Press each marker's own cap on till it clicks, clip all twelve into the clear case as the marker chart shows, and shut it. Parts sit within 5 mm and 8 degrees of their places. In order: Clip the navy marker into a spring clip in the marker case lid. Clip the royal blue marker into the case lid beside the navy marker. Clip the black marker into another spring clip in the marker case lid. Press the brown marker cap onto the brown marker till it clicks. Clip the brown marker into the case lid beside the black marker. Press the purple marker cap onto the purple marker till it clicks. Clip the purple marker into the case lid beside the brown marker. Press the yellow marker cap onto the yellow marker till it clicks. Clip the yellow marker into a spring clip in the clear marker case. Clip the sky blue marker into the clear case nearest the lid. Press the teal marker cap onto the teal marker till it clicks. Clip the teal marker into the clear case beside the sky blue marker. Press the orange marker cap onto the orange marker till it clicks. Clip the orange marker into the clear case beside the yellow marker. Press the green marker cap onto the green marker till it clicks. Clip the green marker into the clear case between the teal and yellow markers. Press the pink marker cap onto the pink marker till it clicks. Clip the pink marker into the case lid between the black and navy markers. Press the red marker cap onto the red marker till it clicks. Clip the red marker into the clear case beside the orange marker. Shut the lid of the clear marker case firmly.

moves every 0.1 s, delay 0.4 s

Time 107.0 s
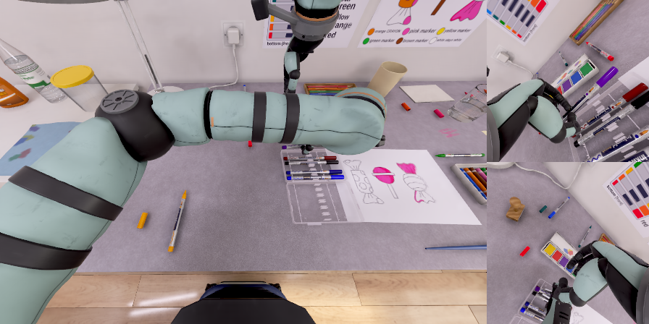C557 R523555327498591458513542590010t514523590i514556591m505536563e576495274 L537586318500600500513500401001t515472591i516455592m506462553e463539288 E500533

hold
hold
hold
hold
hold
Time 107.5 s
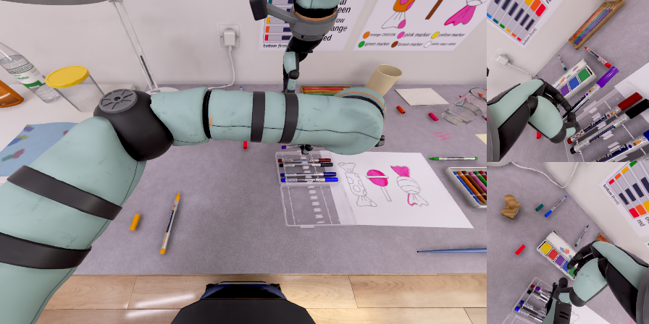C557 R523554327499591458513542590010t514523590i514556591m505536563e578496275 L537585318501600500513500401001t515472591i516455592m506462553e466539289 E500533

hold
L498506499500506497500
L497514498501511495500
L496516498501508497500
L498514499
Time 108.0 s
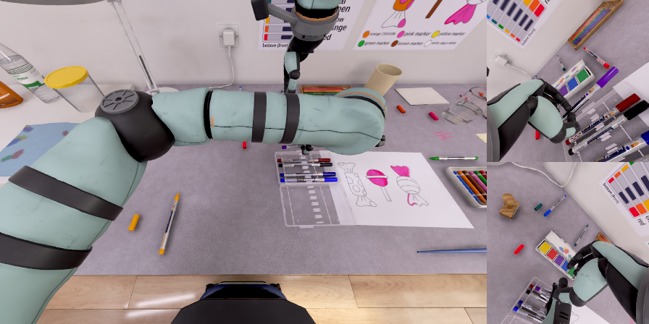C557 R523554327498591458513542590010t514523590i514556591m505536563e577496274 L537585318501600500513500401001t515472591i516455592m506462553e465539289 E500533

L500510499
L500506499
hold
hold
hold
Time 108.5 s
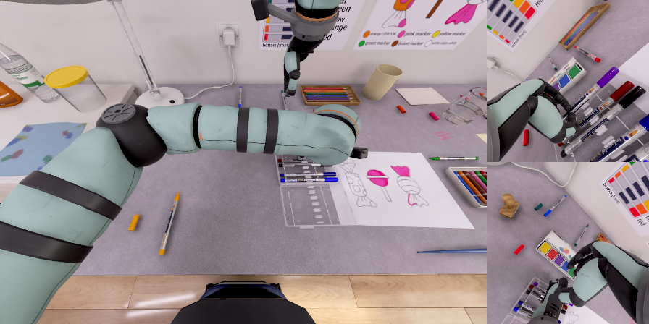C557 R523554327498591458513542590010t514523590i514556591m505536563e577496274 L537591318505600500503500400001t515472591i516455592m506462553e460546290 E500533

Lt501496498i501503498
Lt501500500i500501500
Lt500501500i500499500
Lt500502500i500498500
Lt500502500i500498500
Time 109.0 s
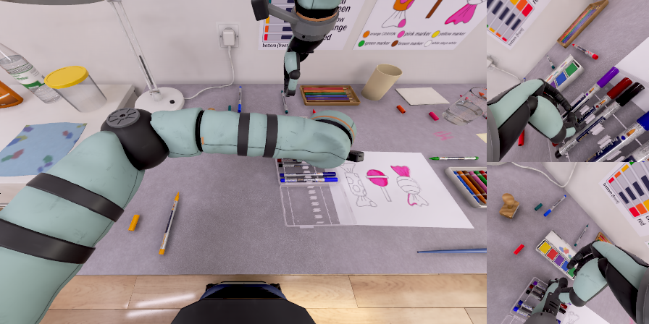C557 R523554327498591458513542590010t514523590i514556591m505536563e577496274 L537594318505600500503500400001t515472591i516455592m506462553e460547290 E500533

Lt500503500i500497500
Li499494500m500501502
Lt499500500m500501505
Lm500502506
Lm499501506
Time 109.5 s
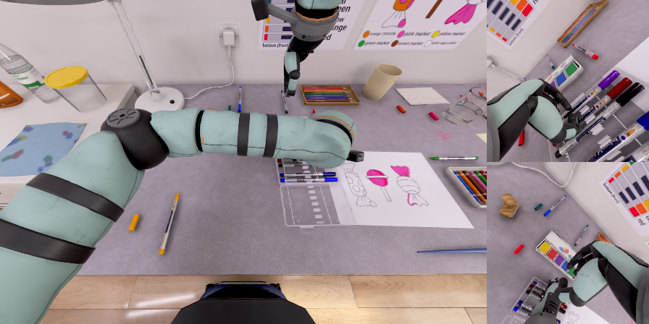C557 R523554327498591458513542590010t514523590i514556591m505536563e577496274 L537594318505600500503500400004t515474591i516452592m506462553e460547290 E500533

L501497497m499500505
L503494495
L507493492
L512495489
L510499491
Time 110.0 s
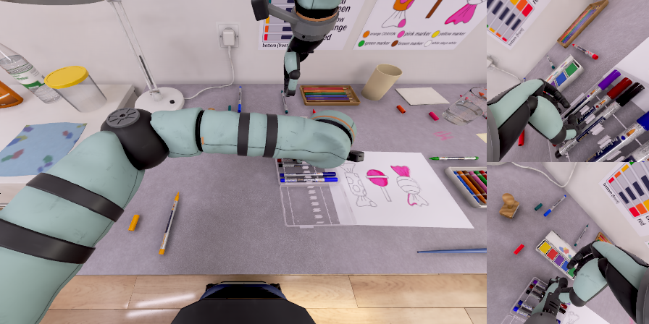C557 R523554327498591458513542590010t514523590i514556591m505536563e577496274 L537594318505600500503500400007t514475591i515447592m505464560e460547290 E500533

L505502495
L500503498
L499504499
L499504499
hold
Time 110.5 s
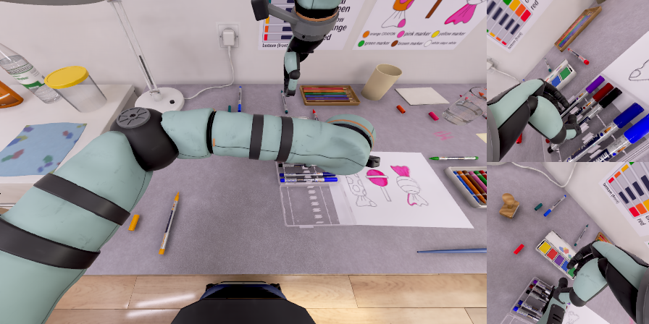C557 R523554327498591458513542590010t514523590i514556591m505536563e577496274 L541593314505600500503500400007t514475591i515446592m505463562e465546289 E500533

hold
hold
Lt501500500e499499500
Li500501500e501485500
Le503473500
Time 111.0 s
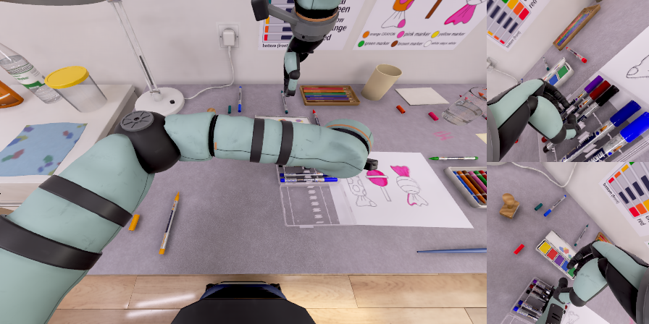C557 R523555327498591458513542590010t514523590i514556591m505536563e577496274 L542595314505600500503500400006t514474590i515447592m505463562e465547289 E500533

Le504469498
Lt500501501e505472496
hold
L499499499
Li500500501
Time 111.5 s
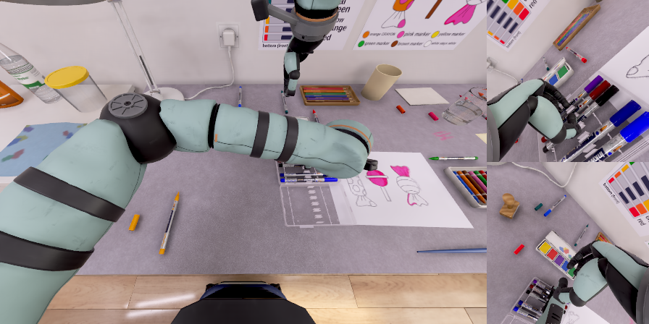C557 R523554327498591458513542590010t514523590i514556591m505536563e577496274 L542595314505600501503501400006t515474590i515447591m505463562e466540289 E500533

hold
hold
L499493499t499504501i499496500
L499486499t499505501
L499482499t499503500
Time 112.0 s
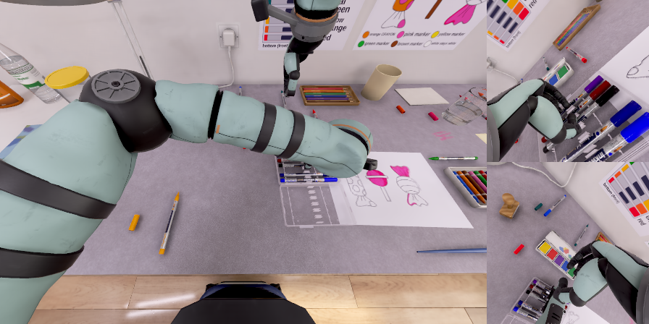C557 R523555327498591458513542590010t514523590i514556591m505536563e577496274 L542595314505600500503500400006t515474590i515447591m505463562e467532288 E500533

L495482497500502500500i500499500
L475487492500510500500t500499499
L453492487500519500500
L443495484500523500500
L442495483500524501500
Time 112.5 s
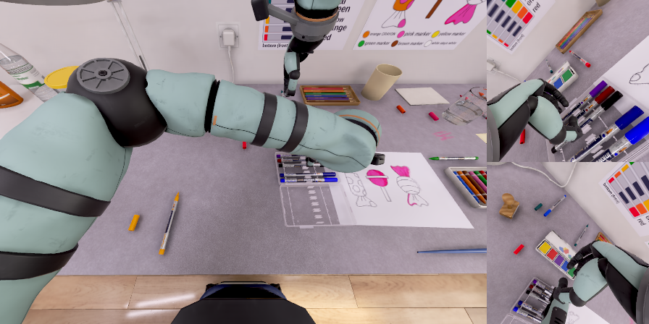C557 R523555327498591458513542590010t514523590i514556591m505536563e577496274 L541590314505600500502500400012t514478591i514444592m505463562e467530287 E500533

L442495483500524501500e425506494
L443496483500524501500e424506485
L443496483500524501500
L442495483500524501500
L442496483500524502500
